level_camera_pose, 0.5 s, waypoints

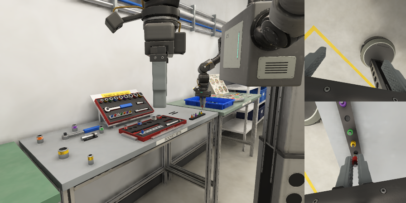R 385 299 1387, 0 100 0, -74 0 68, 11. L 16 53 352, 0 100 0, 9 0 100, 110. Base. Camera 1255, 0 18 98, 100 2 0
R596575597500600500426500568011 L504513338500600500509500600110 B500500500

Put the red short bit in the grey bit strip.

R563570563500600500426500568000
